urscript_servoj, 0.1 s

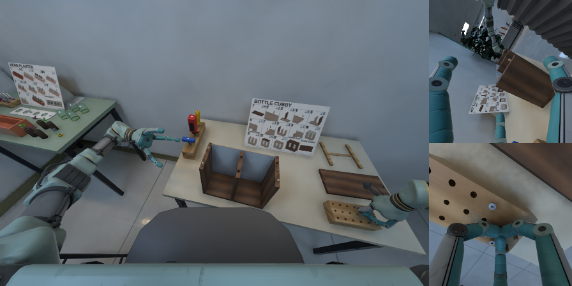R joints 66 85 -113 75 -91 51 -109, 275 -660 53, 0 0 -100, -16 -99 0, 2, tips 0 -8 132, 8 5 132, -8 5 132. L joints 50 39 -52 55 -77 127 95, 479 195 282, -33 -94 0, -82 29 -50, 142, tips 0 82 146, 71 -41 146, -71 -41 147. Torso joints 435. Base. Head 0 49. Camera 103 -2 728, 66 0 -75, 0 -100 0
servoj([1.1464, 1.4865, -1.9703, 1.3101, -1.5888, 0.8984, -1.9035]) # right
rq_move(251) # right
set_thumb([0.000, -0.008, 0.132]) # right
set_index([0.008, 0.005, 0.132]) # right
set_middle([-0.008, 0.005, 0.132]) # right
servoj([0.8718, 0.6851, -0.8992, 0.9596, -1.3455, 2.2098, 1.6658]) # left
rq_move(0) # left
set_thumb([0.000, 0.082, 0.146]) # left
set_index([0.071, -0.041, 0.146]) # left
set_middle([-0.071, -0.041, 0.147]) # left
set_torso([0.435])
set_base([0.000, 0.000, 0.0000])
set_head([0.0014, 0.8515])

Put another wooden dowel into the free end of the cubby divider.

servoj([1.2159, 1.5555, -1.9222, 1.3839, -1.6949, 1.0265, -1.9116]) # right
rq_move(221) # right
set_thumb([0.000, 0.011, 0.113]) # right
set_index([-0.018, -0.010, 0.102]) # right
set_middle([0.019, -0.011, 0.101]) # right
servoj([0.8712, 0.6861, -0.8987, 0.9609, -1.3451, 2.2095, 1.6658]) # left
set_index([0.071, -0.041, 0.147]) # left
set_base([0.000, 0.000, -0.0001])
